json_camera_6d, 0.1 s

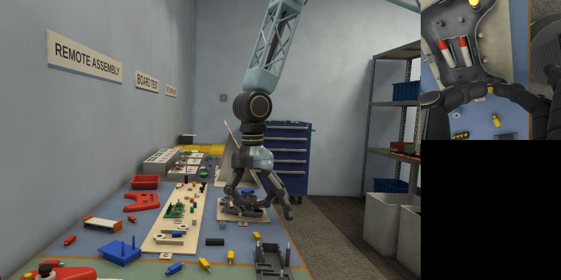R 118 187 763, 3 99 10, 97 0 -25, 6, tips 0 -17 157, 30 95 176, 0 13 159, -30 94 176. Camera 1103, 3 -99 -11
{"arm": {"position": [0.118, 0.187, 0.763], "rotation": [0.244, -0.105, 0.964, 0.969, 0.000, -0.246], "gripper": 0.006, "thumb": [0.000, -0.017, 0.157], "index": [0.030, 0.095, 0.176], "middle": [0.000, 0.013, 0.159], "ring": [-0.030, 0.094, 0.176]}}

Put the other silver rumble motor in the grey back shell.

{"arm": {"position": [0.118, 0.190, 0.763], "rotation": [0.245, -0.106, 0.964, 0.969, 0.000, -0.246], "gripper": 0.000, "thumb": [0.000, -0.013, 0.155], "index": [0.030, 0.094, 0.176], "middle": [0.000, 0.006, 0.156], "ring": [-0.030, 0.094, 0.176]}}
